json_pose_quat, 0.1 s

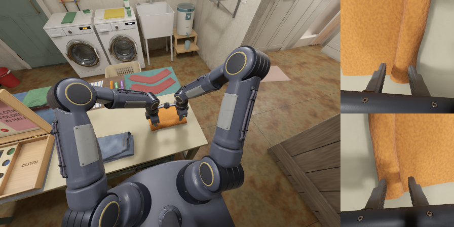R 451 -203 874, 7 0 -100, 100 0 7, 38. L 455 -37 874, 6 0 -100, -100 -1 -6, 38. Base. Head -16 56. Camera 43 -21 1557, 54 -16 -83, -28 -96 0
{"right": {"position": [0.451, -0.203, 0.874], "rotation": [0.026, 0.706, 0.707, 0.023], "gripper": 0.038}, "left": {"position": [0.455, -0.037, 0.874], "rotation": [0.022, -0.709, 0.705, -0.023], "gripper": 0.038}, "base": [0.000, 0.000, 0.000], "head": [-0.282, 0.971]}

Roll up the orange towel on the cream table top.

{"right": {"position": [0.442, -0.203, 0.879], "rotation": [0.074, 0.703, 0.704, 0.069]}, "left": {"position": [0.443, -0.038, 0.878], "rotation": [0.072, -0.706, 0.702, -0.069]}}
